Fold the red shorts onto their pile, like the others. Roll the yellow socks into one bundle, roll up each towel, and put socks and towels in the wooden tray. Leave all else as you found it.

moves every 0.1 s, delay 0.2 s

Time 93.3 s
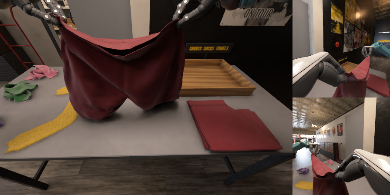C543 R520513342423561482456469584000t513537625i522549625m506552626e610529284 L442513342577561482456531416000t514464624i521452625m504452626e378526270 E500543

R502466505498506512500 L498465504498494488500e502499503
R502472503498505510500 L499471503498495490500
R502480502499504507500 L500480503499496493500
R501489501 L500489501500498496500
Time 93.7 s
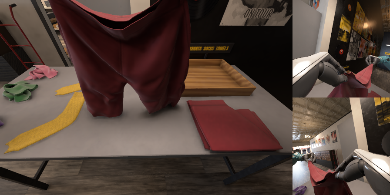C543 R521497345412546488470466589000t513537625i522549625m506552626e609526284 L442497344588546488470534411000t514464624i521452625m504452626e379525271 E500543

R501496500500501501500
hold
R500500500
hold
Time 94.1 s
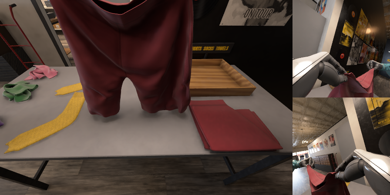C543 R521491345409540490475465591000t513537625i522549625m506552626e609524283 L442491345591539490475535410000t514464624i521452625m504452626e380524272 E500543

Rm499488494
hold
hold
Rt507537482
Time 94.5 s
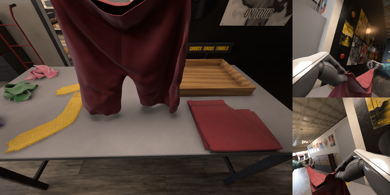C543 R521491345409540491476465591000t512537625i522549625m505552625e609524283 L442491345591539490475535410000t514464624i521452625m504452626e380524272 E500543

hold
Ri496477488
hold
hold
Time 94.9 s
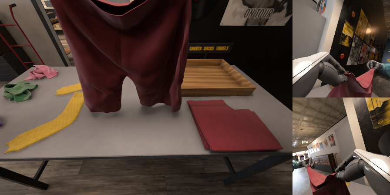C543 R521491345409540491476465591000t512538625i522549625m503552626e609524283 L442491345591540490475535410000t514464624i521452625m504452626e380524272 E500543

hold
hold
hold
hold
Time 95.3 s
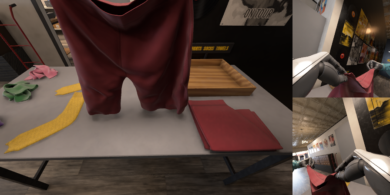C543 R521491345409540491476465591000t512537625i522549625m503551626e609524283 L442491345591540490475535410000t514464624i521452625m504452626e380524272 E500543

hold
hold
hold
hold
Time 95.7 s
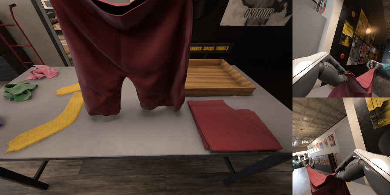C543 R521491345409540491476465591000t512537625i522549625m503551626e609524283 L442491345591540490475535410000t514464624i521452625m504452626e380524272 E500543

hold
hold
hold
hold
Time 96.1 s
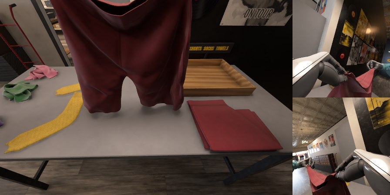C543 R521491345409540491476465591000t512537625i522549625m503551626e609524283 L442491345591540490475535410000t514464624i521452625m504452626e380524272 E500543

hold
hold
hold
hold
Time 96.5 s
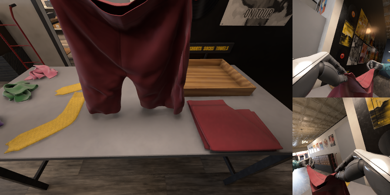C543 R521491345409540491476465591000t512537625i522549625m503551626e609524283 L442491345591540490475535410000t514464624i521452625m504452626e380524272 E500543

hold
hold
hold
hold
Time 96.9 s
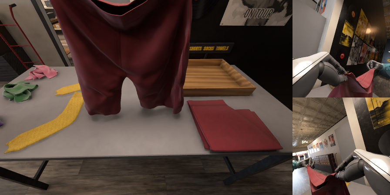C543 R521491345409540491476465591000t512538625i522549625m503551626e609524283 L442491345591540490475535410000t514464624i521452625m504452626e380524272 E500543

hold
hold
Rt507537482
hold
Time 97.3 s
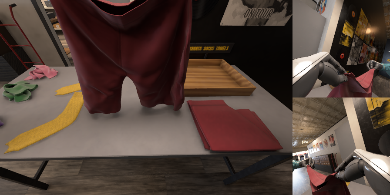C543 R521491345409540491476465591000t512538625i522549625m503552626e609524283 L442491345591540490475535410000t514464624i521452625m504452626e380524272 E500543

hold
hold
hold
hold
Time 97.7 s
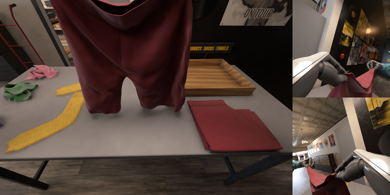C543 R521491345409540491476465591000t512538625i522549625m503552626e609524283 L442491345591540490475535410000t514464624i521452625m504452626e380524272 E500543

hold
hold
hold
hold
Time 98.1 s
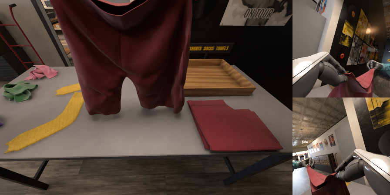C543 R521491345409540491476465591000t512538625i522549625m503552626e609524283 L442491345591540490475535410000t514464624i521452625m504452626e380524272 E500543

hold
R498500506503501500500 L494499505503498501500
R494500512506503499500 L488499512506496501500
R490500520510506499500 L483500520510495501500
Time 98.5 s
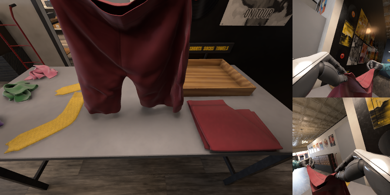C543 R521491346409540491476465590000t512538625i522549625m503552626e608525284 L442491346591540491476535410000t514464624i521452625m504452626e380524272 E500543

R489500526513508499500 L480500526513493501500
R489501529514508498500e488496508 L479501529515492502500
R490501530515508498500 L481501530515491502500
R491501531515509498500 L484501531514491502500
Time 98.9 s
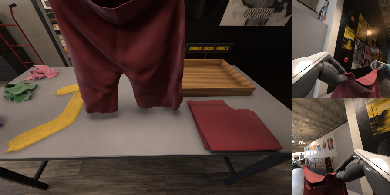C543 R518491354409541503482453587000t512538625i522549625m503552626e605525286 L435491354591542503481547414000t514464624i521452625m504452626e381525274 E500543

R493503533514510497500 L487502533514491502500
R495502533514510497500 L491503534514491503500
R497502533514509497500 L493503533514490503500
R498503535514509497500 L496503534514490503500
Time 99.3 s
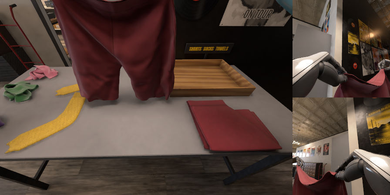C543 R513493371413542526491434575000t512538625i522549625m503551626e597525292 L428493370587542526491566425000t514464624i521452625m504452626e387528281 E500543

R498505537513510497500 L497505536513490503500
R498507538513511497500 L498507538513490503500
R498509536513510497500 L499508536513490504500
R499512529510508497500 L500511529510492504500
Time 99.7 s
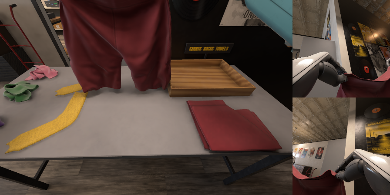C543 R512494385419539544496422563000t511538625i522548625m503551626e590527296 L426494384581539544496578438000t514464624i521452625m504452626e394529288 E500543

R500515523507507497500 L499514522507494503500
R500514518506505498500 L499515517506495502500
R500516510503503499500 L499515510e507506504
R500517501500501499500 L500517501499499501500e484523499
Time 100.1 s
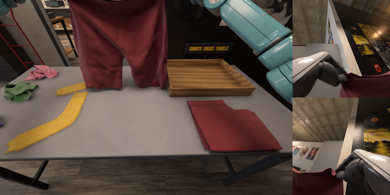C543 R512500399428535560499413550000t511538625i522548625m503551626e577535302 L425500399573535560499587451000t514464624i521452625m504452626e410527296 E500543

R500516495498499499500e514499496 L499518495497501501500
R500514492497498500500e515497495 L499514491497501500500
R501518492496498500500e515498495 L500518492496502500500
R501526490494497500500e520495492 L500526490494503500500
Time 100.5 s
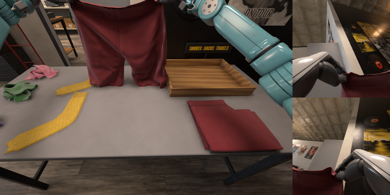C543 R512507399428536560498413550000t511538625i522548625m503551626e582536301 L425507399572536560498587450000t514464624i521452625m504452626e402536294 E500543

R501534485492496500500e525491490 L500533485492504500500
R500535482491495500500e521507492 L499534482491505501500
R500532482491496499500e517518494 L499531483492505501500
R501531482490496498500e516515493 L500530482492505501500
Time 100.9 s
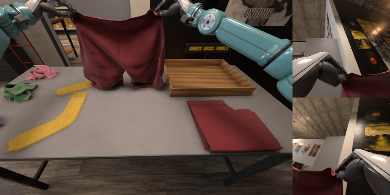C543 R512519394426541553496418558000t511538625i522548625m503551626e590536297 L425519394574542553496581442000t514464624i521452625m504452626e393545289 E500543

R500531478489494498500e517512492 L500532478490506502500
R499532474488493496500e517511491 L499532474488507504500
R499532472487493495500 L500533473486508505500
R499530470487492494500 L501530472486508506500
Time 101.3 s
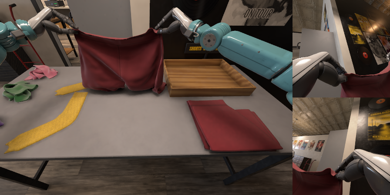C543 R512533385423550540489428569000t511538625i522548625m503551626e597542294 L425533384576550540489572432000t514464624i521452625m504452626e385549281 E500543

R499530469487492493500 L501530471487508507500
R498530470488492493500 L501530470488508507500
R498530470489492492500 L501530469489508508500
R498529469490491492500 L501529469490509508500
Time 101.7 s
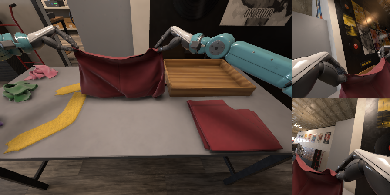C543 R512546373425562523477442578000t511538625i522548625m503551626e602544291 L425545373575562523477558422000t514464624i521452625m504452626e381550276 E500543

R498529468492491492500 L501528469492509508500e490498485
R499529469494492492500m502488493 L502529469494509508500
R498529469496492492500e508502493 L502529469497508507500
R498530469498491493500e508503493 L502530469499509507500
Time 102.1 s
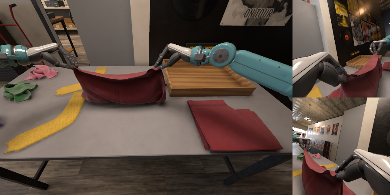C543 R511561357432573503459459581000t511538625i522548625m502552626e607547287 L426561357568573503459541418000t514464624i521452625m504452626e375550267 E500543

R497530468500491492500 L502530469500509508500
R498530469500491491500t509536483 L502530469500509509500
R497529469501491491500m504488494 L502529469501509509500
R497529468502490491500 L503529468501510509500
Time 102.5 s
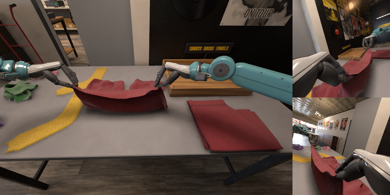C543 R510574343441580494445466576000t510539625i522548625m501551626e610548284 L426574343559580494445534424000t514463624i521452625m504452626e371551259 E500543

R497530467502490490500 L503529468502510510500
R496530467502490490500 L503529468503510510500
R496528467504490490500 L504528467504510510500
R496528467505490489500m498486492 L504528467505511511500
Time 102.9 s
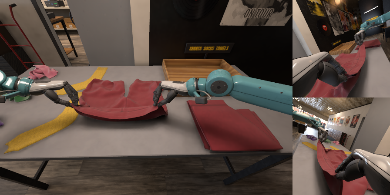C543 R510587329454588489430472566000t511539625i522548625m507553627e612551283 L427587329546588489430527434000t514463624i521452625m504452626e368551251 E500543

R496528467506489489500e497501502 L504528466506511511500
R496525470506490490500 L503526469506510509500
R497519476505492492500 L502519476505508507500
R498513484503494495500t511535483 L502512485503505505500
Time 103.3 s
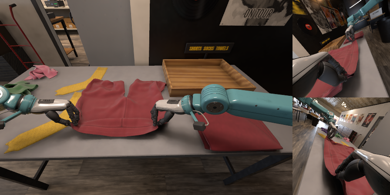C543 R509599316468594490419479554000t508540624i521546624m502553627e611552283 L428598316531594490419521446000t514463624i521452625m504452626e366550245 E500543

R499506493 L502506493
L500501498500501501500
R500500500500500500500
L500500501
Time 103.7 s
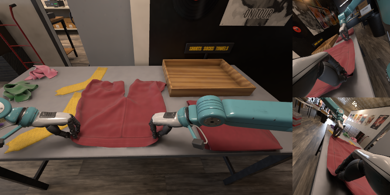C543 R508605309477597492413483546000t508540624i521545624m501553627e610553284 L429605309523597493413517454000t513463624i521452625m504452626e365548241 E500543

hold
hold
hold
R504508498
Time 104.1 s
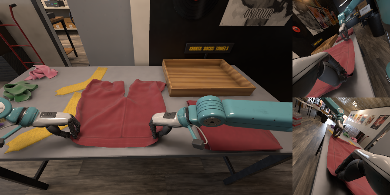C543 R508605309477597493413483546000t508540624i521545624m501553627e610553283 L429605309523597492413517454000t513463624i521452625m504452626e365548242 E500543

R507515497
R505511498
R502504499
hold
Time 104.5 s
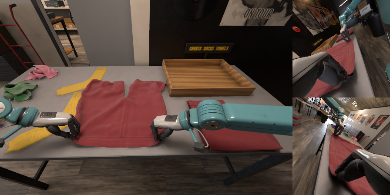C543 R510609308477597493413483546000t508540624i521545624m501553627e611555282 L429605309523597492413517454000t513463624i521452625m504452626e365548242 E500543

R500500500
hold
Rt511534484i497482490
Rt509522491i498492496m503494496
Rt508496499i500514502m503510499
Rt507478501i500525502m502520499
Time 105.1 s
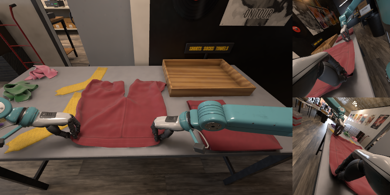C543 R510609308477597493413483546000t508540624i521546624m501553627e611555282 L429605309523597492413517454000t513463624i521452625m504452626e365548242 E500543

Rt508474501i501529501m501520500
Rt504479500i501522499m501515499
Rt501492499i500510499m501506499
Rt500499500i500502500m501502500
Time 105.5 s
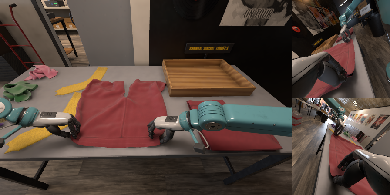C543 R510609308477597493413483546042t515518625i521574625m503575626e611555282 L429605309523597492413517454000t513463624i521452625m504452626e365548242 E500543

hold
hold
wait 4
R501496500 L502493499501501501500
R502491500 L505486499502503501500
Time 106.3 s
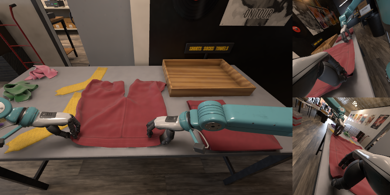C543 R510609308477597493413483546045t516517625i521576625m504577626e611555282 L429605309523597492413517454000t513463624i521452625m504452626e365548242 E500543

R505485500 L509479499504505502500
R508481500 L512475498505506502500
R512479500 L514473498505505502500
R516479500 L516475498505504501500
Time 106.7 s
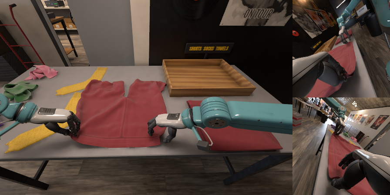C543 R512604308477597493413483546045t516517625i521576625m504577626e613553281 L431598309520598496410517460000t513463624i521452625m504452626e365547242 E500543

R521481501501501499500 L517477498505503499500
R524483502502501498500 L516480499505503498500
R526485502502501497500e515487482 L515484499504502498500
R527487502502502497500e514488481 L515486499503501498500
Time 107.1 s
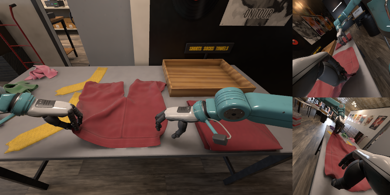C543 R520596309478597494413483547045t515517625i521576625m504577626e618548276 L438587308520598502408519466000t513463624i521452625m504452626e365546243 E500543

R528489502502502497500 L516487499503501498500e500498504
R528489503502502496500 L518488499503502497500
R528489503502502496500 L520489499503502497500
R528491503502503497500 L522491499502502497500
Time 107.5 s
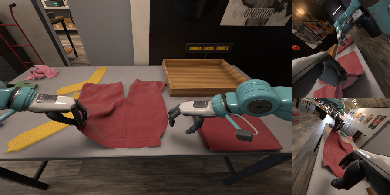C543 R532590310482598498414485548045t515517625i521576625m504577626e624543267 L445581308523597507408524469000t513463624i521452625m504452626e366546245 E500543

R529492503502504496500 L525491500502502497500
R529492503502504496500 L527491500502502496500
R528492503502504496500 L528493499501502496500
R527494503501504496500 L529494499501502496500
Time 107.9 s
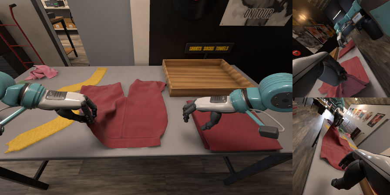C543 R544586311487599502415488552045t515517625i521576625m504577626e629542258 L456577308527596509408529473000t513463624i521452625m504452626e367548251 E500543

R522496503501503497500 L524496500500502497500
R515497502501502498500 L517497500500502498500
R507499501 L508499500
R502499500500501499500
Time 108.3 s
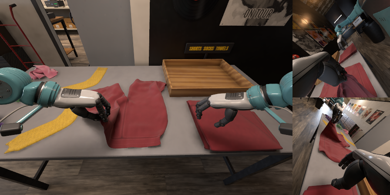C543 R555584313492600505418491556045t515517625i521576625m504577626e632541250 L467575308532594508409533476000t513463624i521452625m504452626e371551259 E500543

R500500500 L500500500
hold
hold
hold
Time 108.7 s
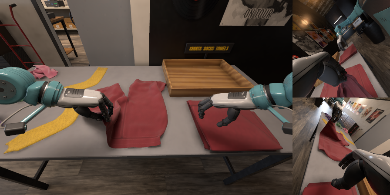C543 R556584313493600505418492557045t515517625i521576625m504577626e632541249 L468575308533594509409534476000t513463624i521452625m504452626e372551261 E500543

hold
L501500500
L506501500500500499500
L513503500501500498500e503501507
L521506500501500497500e507504512
L527508499501501495500e510510515
L529510499501501495500e512511517
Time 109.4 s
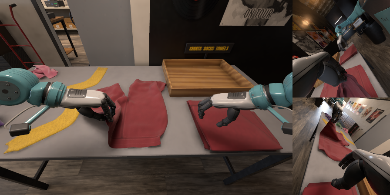C543 R556583313493600505418492557045t515517625i521576625m504577626e632541249 L471575308534594509409535476000t513463624i521452625m504452626e373552263 E500543

L528512500501501496500
L528513500502500496500
L527515499502500496500
L526517499501500496500
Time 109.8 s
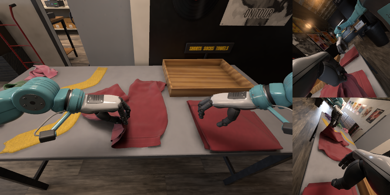C543 R556583313493600505418492557045t515517625i521576625m504577626e632541249 L485580308541591510412542478000t513463624i521452625m504452626e379558272 E500543

L524518500501500496500
L523521500501500497500
L522522500501500497500
L520523500
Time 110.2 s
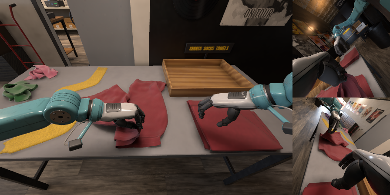C543 R556583313493600505418492557045t515517625i521576625m504577626e632541249 L496587308546588511414547479000t513463624i521452625m504452626e386566276 E500543

L519524500
L518525500
L516525500500500499500
L512521500
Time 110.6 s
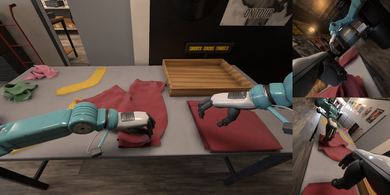C543 R556583313493600505418492557045t515517625i521576625m504577626e632541249 L504596308548587512415549479000t513463624i521452625m504452626e391572278 E500543

L508516500
L505508500
L502503500
hold
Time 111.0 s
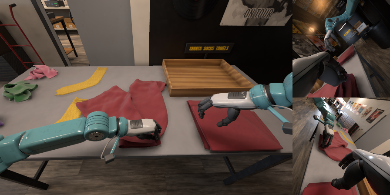C543 R556583313493600505418492557045t515517625i521576625m504577626e632541249 L510606308548587512416550479000t513463624i521452625m504452626e397579278 E500543

hold
hold
L500501500499500505500t506468485
L501502500498500510500t504478491i498511494m501504496
L502502501498500511500t503499498i500492500m500489499
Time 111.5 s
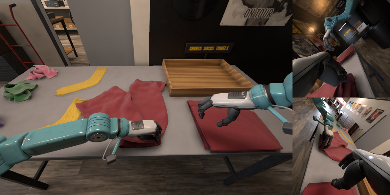C543 R556583313493600505418492557045t515517625i521576625m504577626e632541249 L510607308547587512415549479000t513463624i521452625m504452626e398579279 E500543

L502502501497500510500t502513500i501479500m500476501
L501501500498500507500t504517501i503480501m500480500
Lt502516501i501482500m501486500
Lt500507501i500493500m500496499
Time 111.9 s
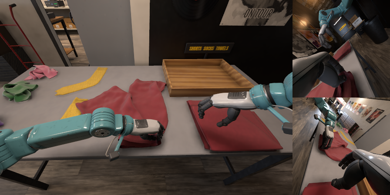C543 R556583313493600505418492557045t515517625i521576625m504577626e632541249 L510608308535593509409536478007t514464623i520444625m504441625e401577283 E500543

Lt500501501i500498500
Lt499499500i500501500m500501500
Lt500499500
hold
